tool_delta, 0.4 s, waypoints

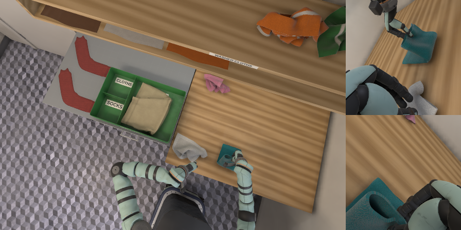R 351 1202 -4, -10 97 -22, 39 24 89, 4, tips 13 25 105, 17 42 105, 4 40 106. L 97 1151 -54, 0 100 0, -85 0 -52, 9, tips 12 -29 104, 17 -50 105, 3 -50 105. Base. Camera 2073, 0 98 21, 100 0 0

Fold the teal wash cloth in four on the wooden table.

R501524508509500499496t500504499i500498499m499499499 L500500500t500500501i500500500m500500500 B500500500
